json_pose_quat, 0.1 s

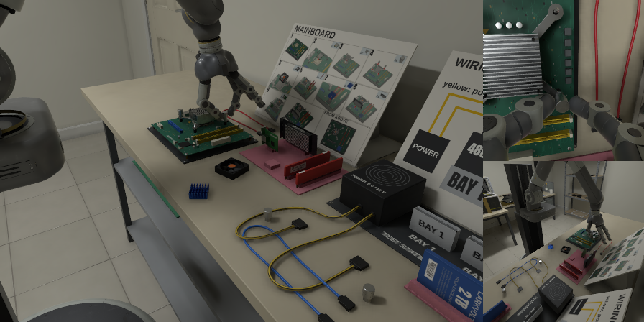R 602 128 60, 17 -1 -99, 98 -5 17, 14, tips 0 -22 175, 30 106 171, 0 16 178, -30 101 174. Camera 143 -760 434, 44 76 -47, 86 -51 -2
{"arm": {"position": [0.602, 0.128, 0.060], "rotation": [0.063, 0.722, 0.686, 0.060], "gripper": 0.014, "thumb": [0.000, -0.022, 0.175], "index": [0.030, 0.106, 0.171], "middle": [0.000, 0.016, 0.178], "ring": [-0.030, 0.101, 0.174]}}

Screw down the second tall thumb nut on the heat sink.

{"arm": {"position": [0.602, 0.129, 0.060], "rotation": [0.063, 0.721, 0.688, 0.060], "gripper": 0.020, "thumb": [0.000, -0.025, 0.175], "index": [0.030, 0.105, 0.172], "middle": [0.000, 0.020, 0.178]}}
